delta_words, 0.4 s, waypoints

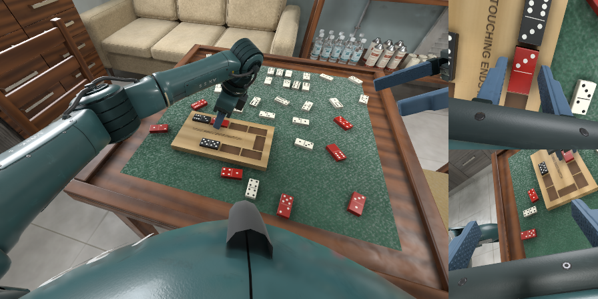R 260 181 263, -84 52 13, 33 29 90, 110. L -13 410 458, -29 95 10, 29 -1 96, 38. Base. Head 5 50. Camera 444, 0 77 64, 100 0 0

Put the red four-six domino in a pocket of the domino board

R right 0 L left 5 up 18 away 8 cw 11 open 3 B500500500 E499499
